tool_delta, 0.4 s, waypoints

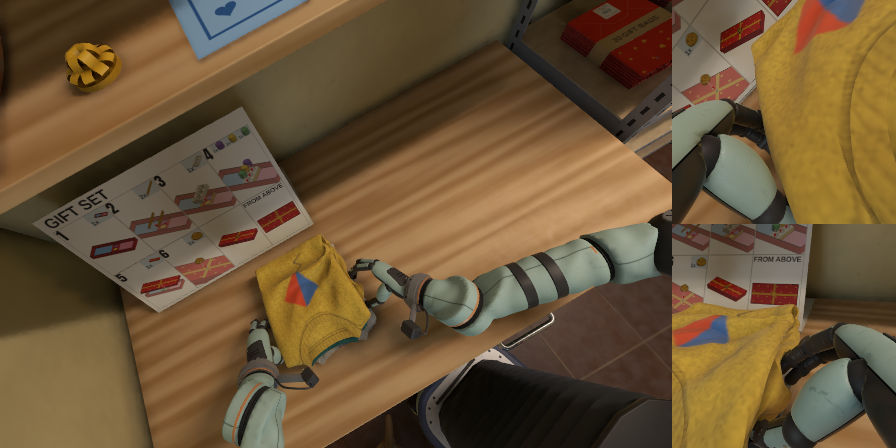R -60 604 89, -71 66 -24, -39 -9 92, 44, tips 12 11 104, 18 67 105, 3 68 105. L -237 629 -9, -2 100 3, 54 3 -84, 53, tips 10 -7 104, 18 -72 105, 4 -72 105. Base. Camera 655, -16 92 35, 99 17 0

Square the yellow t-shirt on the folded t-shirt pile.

R500500501500500500501t503499500i500500500m500500500 L500500500500500500501t506501501i500500500m500500500 B500500500
